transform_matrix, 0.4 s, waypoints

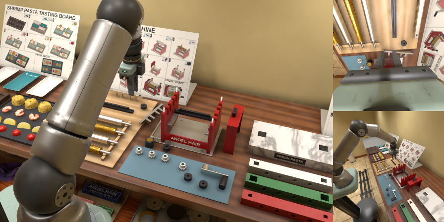R 621 89 139, 0 0 -100, 100 2 0, 22. Base. Camera -286 -372 777, 76 28 -59, 35 -94 2
matrix: -0.017 1.000 -0.002 0.621 1.000 0.017 -0.001 0.089 -0.001 -0.002 -1.000 0.139; gripper: 0.022
base: 0.000 0.000 0.000

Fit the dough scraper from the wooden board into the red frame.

matrix: -0.008 1.000 -0.004 0.648 1.000 0.008 -0.001 0.185 -0.001 -0.004 -1.000 0.058
